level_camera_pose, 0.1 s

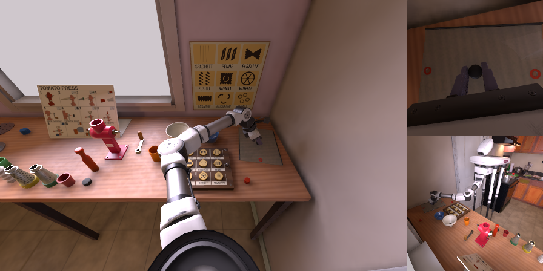R 303 565 564, 58 82 4, 7 0 -100, 26. Base. Head 0 43. Camera 608, 0 68 73, 100 0 0
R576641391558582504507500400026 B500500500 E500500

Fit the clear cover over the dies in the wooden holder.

R573634389557582508514500401012 E499499
